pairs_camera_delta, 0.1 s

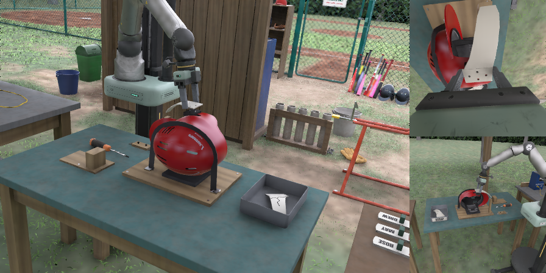R -51 -121 1368, 11 96 28, 48 -29 83, 68. Base. Camera 656, 8 -93 -37

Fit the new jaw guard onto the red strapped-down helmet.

position x=-1 y=+4 z=+1 rotation rx=-0.7 ry=-0.1 rz=+0.2 grip=-10 | base forward=+0 left=+0 turn_left=+0.0
